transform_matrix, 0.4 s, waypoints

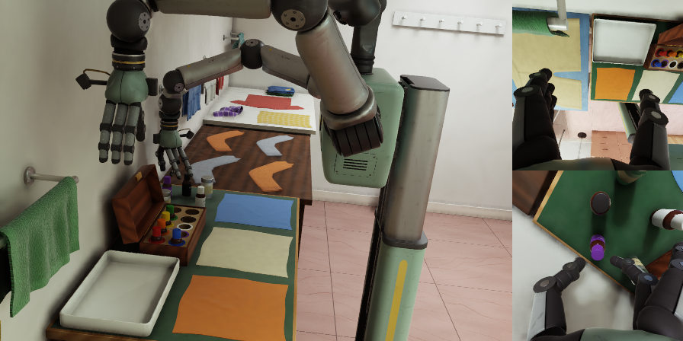R 625 -315 110, 1 1 -100, -74 67 0, 37, tips 0 -28 145, 23 102 129, 0 27 146, -23 102 129. L 521 424 424, 0 0 -100, 0 -100 0, 126, tips 0 76 145, 23 -74 147, 0 -74 147, -23 -74 147. Base. Camera 207 1389 733, 6 -94 -33, -99 -9 8
right matrix: -0.670 -0.742 0.010 0.625 -0.742 0.670 0.007 -0.315 -0.012 -0.003 -1.000 0.110; gripper: 0.037; thumb: 0.000 -0.028 0.145; index: 0.023 0.102 0.129; middle: 0.000 0.027 0.146; ring: -0.023 0.102 0.129
left matrix: 1.000 0.000 -0.002 0.521 0.000 -1.000 -0.001 0.424 -0.002 0.001 -1.000 0.424; gripper: 0.126; thumb: 0.000 0.076 0.145; index: 0.023 -0.074 0.147; middle: 0.000 -0.074 0.147; ring: -0.023 -0.074 0.147
base: 0.000 0.000 0.000

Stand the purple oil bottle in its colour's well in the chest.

right matrix: -0.670 -0.742 0.010 0.626 -0.742 0.670 0.007 -0.315 -0.012 -0.003 -1.000 0.080; thumb: 0.000 -0.029 0.145; ring: -0.023 0.102 0.130
left matrix: 1.000 0.000 -0.001 0.521 0.000 -1.000 -0.001 0.424 -0.001 0.001 -1.000 0.424
